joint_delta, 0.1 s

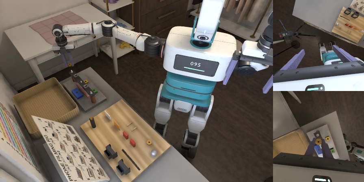R joints 86 110 -85 48 -89 92 -88, 93 -811 190, 0 1 -100, -45 89 0, 27. L joints 162 33 -117 90 147 -109 52, 325 183 536, 0 0 -100, 0 -100 0, 128. Torso joints 385. Base. Camera 915 -40 1052, -63 -22 -75, -32 95 -1

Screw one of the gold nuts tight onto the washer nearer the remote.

R512492443479523460483494 B500500500
